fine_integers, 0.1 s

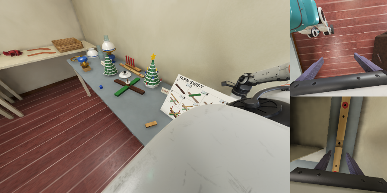R 37 -735 73, -1 0 -100, -6 -100 0, 60. L 300 300 361, 0 0 -100, 0 100 0, 128. Base. Head -46 43. Camera 128 -59 607, 51 -52 -68, -72 -70 0
3689,-73491,7343,-31384,937,80,5965,29969,29964,36093,4,31412,2,12800,0,0,0,-7994,7518

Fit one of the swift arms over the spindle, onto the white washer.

3618,-73419,4943,-31384,931,68,5965,29974,29945,36098,4,31413,5,12800,22,0,0,-7992,7517
